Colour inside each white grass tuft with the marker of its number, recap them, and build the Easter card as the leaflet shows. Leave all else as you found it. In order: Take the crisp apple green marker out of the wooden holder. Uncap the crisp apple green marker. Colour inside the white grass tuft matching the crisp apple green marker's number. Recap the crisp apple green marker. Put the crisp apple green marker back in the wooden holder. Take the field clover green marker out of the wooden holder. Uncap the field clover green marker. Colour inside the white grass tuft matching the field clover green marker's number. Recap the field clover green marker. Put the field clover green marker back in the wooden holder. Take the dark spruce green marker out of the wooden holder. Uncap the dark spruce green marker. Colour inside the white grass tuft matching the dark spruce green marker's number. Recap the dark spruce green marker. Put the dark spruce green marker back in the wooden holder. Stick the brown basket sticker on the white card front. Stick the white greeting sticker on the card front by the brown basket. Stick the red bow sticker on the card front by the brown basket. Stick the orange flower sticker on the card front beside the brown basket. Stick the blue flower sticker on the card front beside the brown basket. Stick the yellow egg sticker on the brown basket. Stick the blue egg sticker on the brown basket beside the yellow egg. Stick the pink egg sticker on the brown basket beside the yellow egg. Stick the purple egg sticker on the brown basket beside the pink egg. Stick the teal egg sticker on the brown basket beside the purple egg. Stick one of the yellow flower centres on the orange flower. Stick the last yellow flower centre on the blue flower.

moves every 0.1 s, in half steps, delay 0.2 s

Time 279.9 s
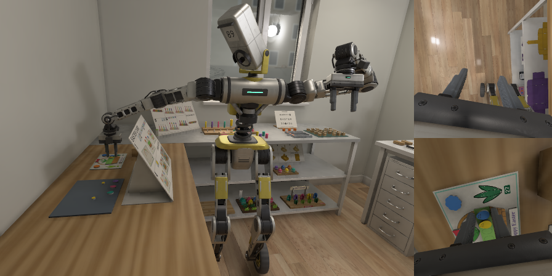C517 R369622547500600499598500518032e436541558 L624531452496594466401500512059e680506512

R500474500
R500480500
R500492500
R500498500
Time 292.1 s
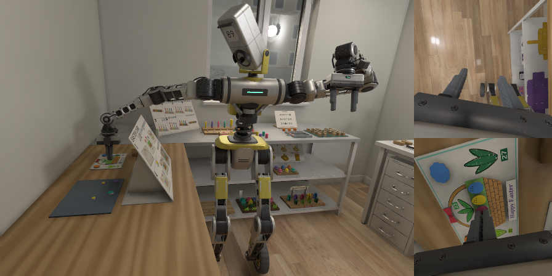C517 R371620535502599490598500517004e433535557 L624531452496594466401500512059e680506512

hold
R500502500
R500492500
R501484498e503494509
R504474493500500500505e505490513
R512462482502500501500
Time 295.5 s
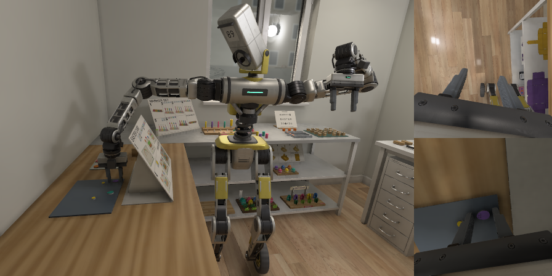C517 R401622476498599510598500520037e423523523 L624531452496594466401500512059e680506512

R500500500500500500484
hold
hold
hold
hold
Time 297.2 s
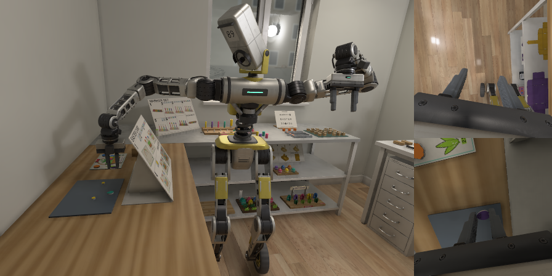C517 R395607488498600510598500519024e426520542 L624531452496594466401500512059e680506512

R452492593500502500500e517498546
R452504593e514506536
R453516591501502498500e513512528
R453530587
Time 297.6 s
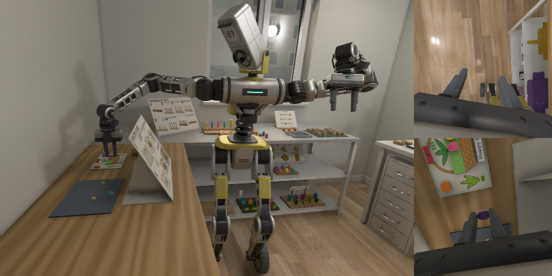C517 R384603508498600510598500519024e430519552 L624531452496594466401500512059e680506512

R457540582
R462548566501500503500
R472548549
R484536528
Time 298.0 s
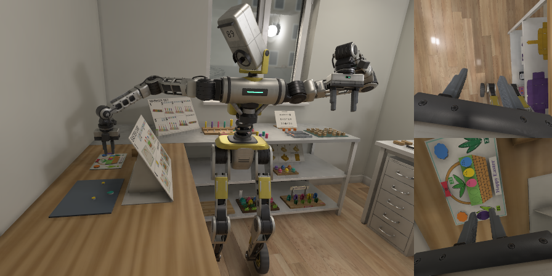C517 R375610526499599510598499518024e431523554 L624531452496594466401500512059e680506512

R491522513
R497510505
hold
hold
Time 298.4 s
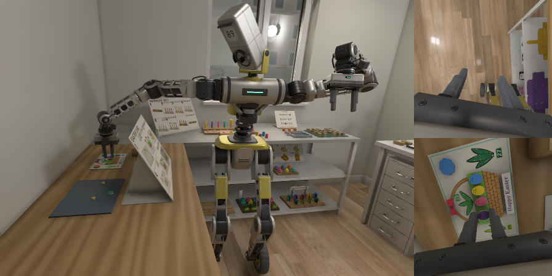C517 R372617532498599510598500518024e430527552 L624531452496594466401500512059e680506512

R500500500
hold
R500506500
R500510500500502500500
R500514500
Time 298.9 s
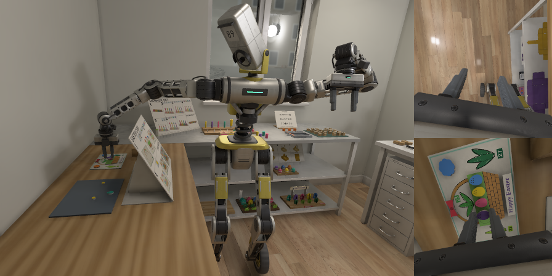C517 R372618532498599510598500518024e430527552 L624531452496594466401500512059e680506512

R500516500
R501514498
R500508500
hold
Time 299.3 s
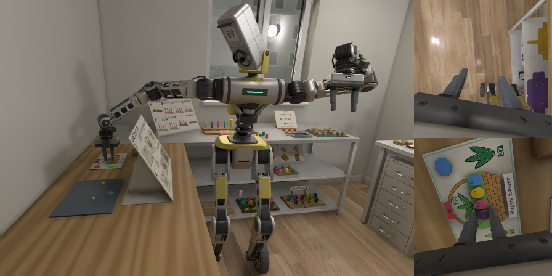C517 R372621532498599510599500517024e430529551 L624531452496594466401500512059e680506512

R500500500500500500510
R500500500500500500508
hold
hold
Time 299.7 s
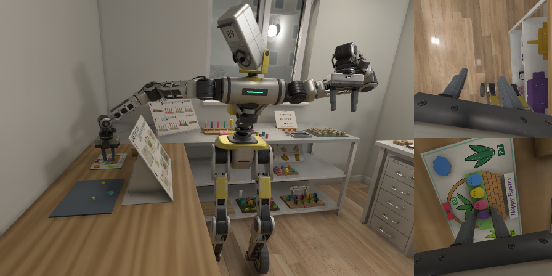C517 R372621532498599510599500517032e430529551 L624531452496594466401500512059e680506512

R500498500
R498486506
R498474511
R499478509
hold
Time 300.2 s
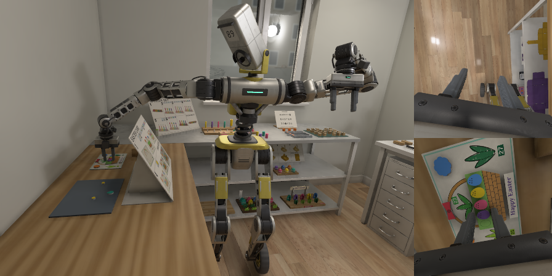C517 R371619533498599510599500517032e430527552 L624531452496594466401500512059e680506512

hold
R500500500500500500475
hold
hold
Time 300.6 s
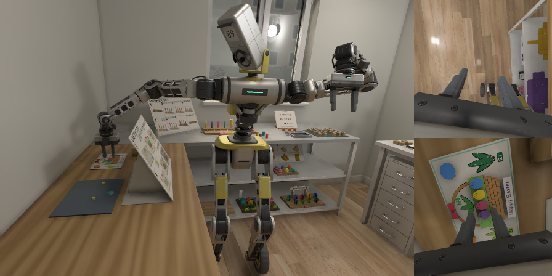C517 R371617533498599510599500517032e430527552 L624531452496594466401500512059e680506512

hold
R500502500
R500510500
R500520500e501520498
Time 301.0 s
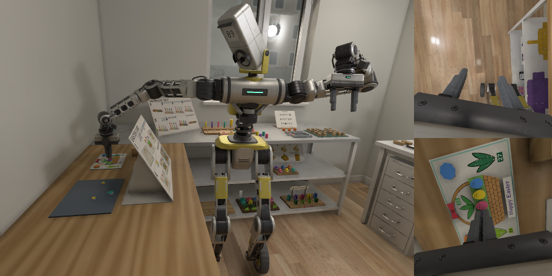C517 R371617533498599510599500517004e430527552 L624531452496594466401500512059e680506512

R500520500e499520497
R500514500
R500508500
hold
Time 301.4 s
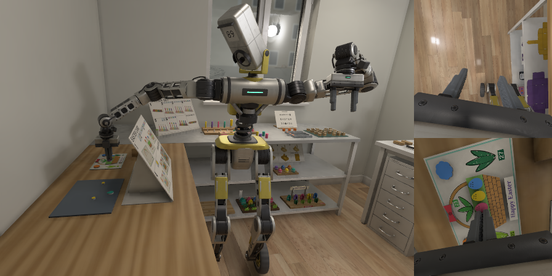C517 R371620533498599510599500517004e430530552 L624531452496594466401500512059e680506512

hold
R500500500
R500492500
R501484498
R502478494500500500516
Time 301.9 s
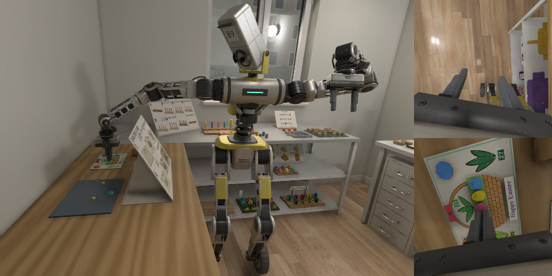C517 R371620533498599510599500517004e430529552 L624531452496594466401500512059e680506512

R505468479498496499500
R510460461497494501524
R519462436497492501500
R526468419497492501500
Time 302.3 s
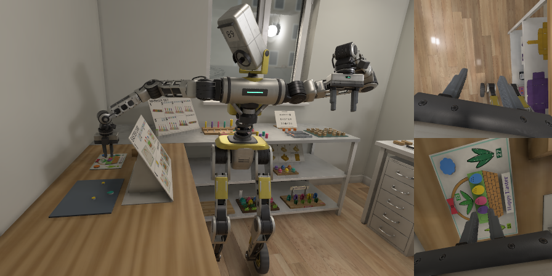C517 R373613529498600509598501520036e430525553 L624531452496594466401500512059e680506512

R531476408497492501500e491490482
R536484408497492498500e491498477
R540490406497494498500e489498471
R540492406498494499500e488500465
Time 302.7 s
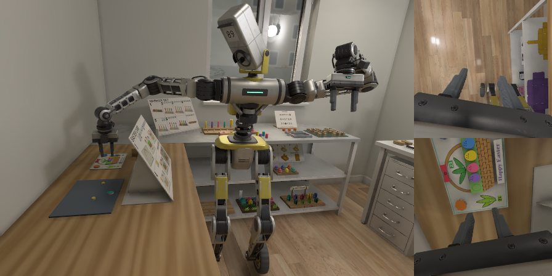C517 R379608510497600507597501525036e429521550 L624531452496594466401500512059e680506512

R542496405497494501500
R541498407496494499500
R541500407497494498500
R541504407497492498500
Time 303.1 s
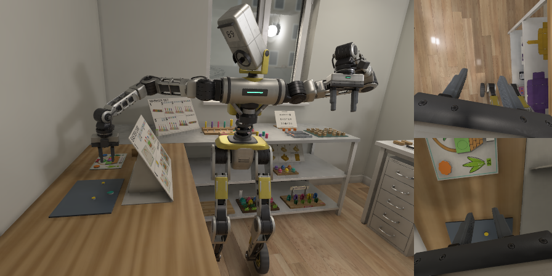C517 R388607490497600505595501530036e426521541 L624531452496594466401500512059e680506512

R543510408497492498500
R543514408497492498500
R539520410497492498500
R537526414497492498500
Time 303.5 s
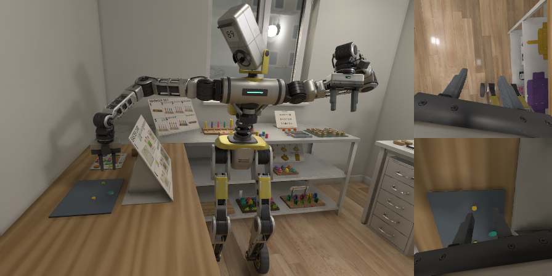C517 R397608470499600503594500535036e423522528 L624531452496594466401500512059e680506512

R531534429497492498500
R523538448497492501500
R513532470497494501500
R506520485
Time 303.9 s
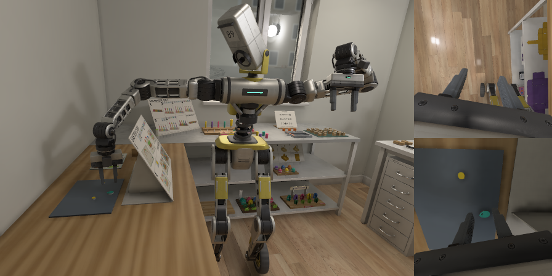C517 R404615454500600501591500541036e423525513 L624531452496594466401500512059e680506512

R501510496
hold
hold
hold
